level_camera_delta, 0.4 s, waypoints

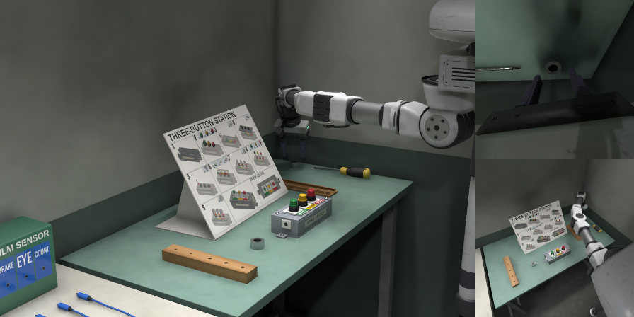R 184 624 2220, 10 95 28, -94 0 33, 53. Camera 675, 0 28 96, 100 1 0

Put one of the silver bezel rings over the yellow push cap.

R501528499
